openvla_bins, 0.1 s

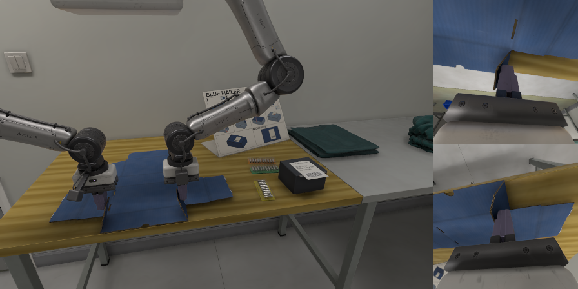R -317 160 667, 0 92 40, -98 8 -18, 0. L -99 142 706, 1 92 40, 98 -9 18, 0. Base. Camera 480, -1 -92 -40

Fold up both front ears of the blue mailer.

136 134 132 128 128 128 0 120 135 129 128 128 128 1 128 128 128
